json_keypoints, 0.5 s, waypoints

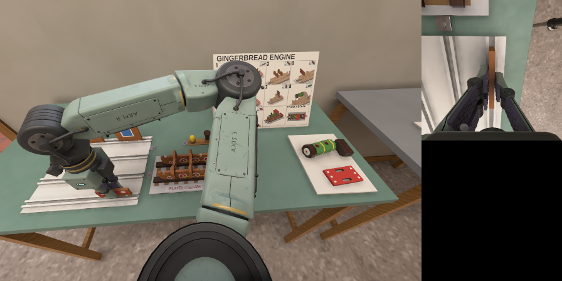R 467 261 52, 0 0 -100, -100 0 0, 8. Base. Head -5 48. Camera 235 -7 500, 67 -6 -74, -8 -100 0
{"arm": {"points": [467.2, 261.7, 171.6, 480.9, 261.4, 51.6, 452.9, 261.5, 51.7]}, "base": [0.0, 0.0, 0.000], "head": [-0.084, 0.836]}

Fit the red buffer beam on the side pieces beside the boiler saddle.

{"arm": {"points": [497.9, 205.3, 201.6, 509.7, 213.1, 81.6, 485.9, 197.1, 81.6]}, "base": [-0.1, -0.1, 0.000]}
